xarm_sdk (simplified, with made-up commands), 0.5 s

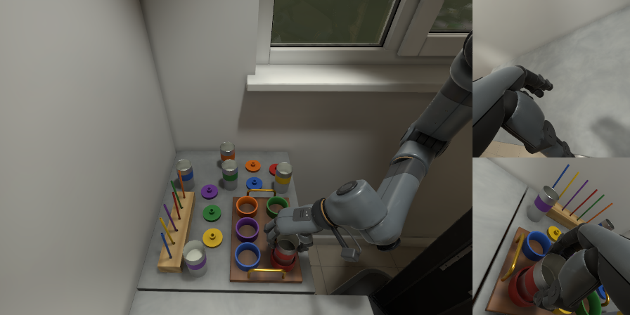R 411 -276 113, 0 -2 -100, 70 -71 1, 49, tips 17 12 124, 26 77 125, 6 78 125, -14 43 56. L 429 84 227, 0 0 -100, -100 0 0, 96, tips 17 13 122, 29 -106 123, 6 -107 125, -18 -107 121. Base. Camera 661 -81 686, -35 -64 -69, -87 49 -1
right.set_servo_cartesian([411.1, -276.2, 112.9, 179.3, 0.7, 44.5])
right.set_gripper_position(437)
right.move_thumb(16.7, 11.9, 123.9)
right.move_index(26.3, 77.3, 124.7)
right.move_middle(5.6, 78.1, 125.1)
right.move_ring(-13.5, 42.7, 56.5)
left.set_servo_cartesian([429.3, 84.4, 226.8, 180.0, 0.0, -90.0])
left.set_gripper_position(850)
left.move_thumb(16.8, 12.6, 122.0)
left.move_index(29.1, -106.0, 123.5)
left.move_middle(5.6, -106.9, 124.6)
left.move_ring(-18.0, -107.0, 121.0)
base.move(0.0, 0.0, 0.0)

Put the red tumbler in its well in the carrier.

right.set_servo_cartesian([411.3, -276.8, 134.4, 179.3, 0.6, 44.5])
right.set_gripper_position(623)
right.move_thumb(16.6, 0.8, 123.9)
right.move_index(27.6, 89.8, 124.7)
right.move_middle(5.6, 90.7, 125.1)
right.move_ring(-13.5, 41.7, 61.5)
left.set_servo_cartesian([429.3, 84.3, 226.8, 180.0, 0.0, -90.0])
